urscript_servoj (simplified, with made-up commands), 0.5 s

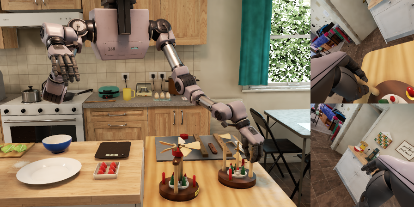R joints 26 24 125 29 -95 8, 550 -320 1351, 25 4 -97, 95 16 26, 96, tips 15 -12 123, 26 105 124, 5 106 125, -16 106 122, -40 102 103. L joints 31 9 48 0 -42 12, 635 389 977, 1 2 -100, -97 -24 -1, 5, tips 15 -36 124, 21 -55 125, 5 -56 125, -12 -43 56, -28 -40 51. Torso joints 787. Base. Camera 1594 -406 1485, -91 35 -21, 36 93 -2
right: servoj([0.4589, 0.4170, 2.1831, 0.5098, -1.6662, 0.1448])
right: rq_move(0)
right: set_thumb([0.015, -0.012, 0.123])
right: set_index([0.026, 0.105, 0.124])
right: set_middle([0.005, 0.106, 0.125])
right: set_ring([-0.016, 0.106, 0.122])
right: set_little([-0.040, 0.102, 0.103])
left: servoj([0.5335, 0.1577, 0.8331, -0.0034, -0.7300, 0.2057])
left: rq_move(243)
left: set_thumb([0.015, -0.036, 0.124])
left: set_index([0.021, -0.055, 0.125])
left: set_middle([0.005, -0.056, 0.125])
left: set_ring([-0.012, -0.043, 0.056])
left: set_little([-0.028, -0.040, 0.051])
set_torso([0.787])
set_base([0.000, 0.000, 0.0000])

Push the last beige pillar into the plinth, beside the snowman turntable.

right: servoj([0.4579, 0.4207, 2.1853, 0.5125, -1.6670, 0.1471])
left: servoj([0.5158, 0.1519, 0.7960, -0.0156, -0.6708, 0.2167])
left: rq_move(255)
left: set_thumb([0.018, -0.065, 0.110])
left: set_index([0.020, -0.041, 0.118])
left: set_middle([0.005, -0.040, 0.116])
